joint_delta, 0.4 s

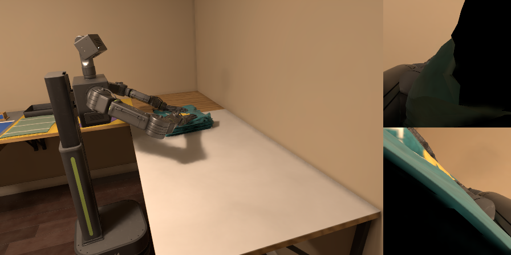R joints 63 43 -88 103 11 -25 63, 572 -44 30, 38 31 -87, 68 55 49, 25, tips 46 87 62, 23 121 81, 4 129 85, -15 122 81, -33 103 72. L joints 60 57 -85 105 17 -15 56, 570 143 30, 39 -29 -87, -70 52 -49, 23, tips 42 -88 62, 22 -118 84, 4 -129 85, -15 -122 82, -33 -103 72. Torso joints 675. Base. Camera 48 -1414 601, 35 86 -37, 92 -39 -5

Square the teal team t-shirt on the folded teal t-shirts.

R491495504491492505501499t496501501i500501499m500500500l500501500 L489497506494492504501501t501500500i501497495m500500500r500500500l500500500
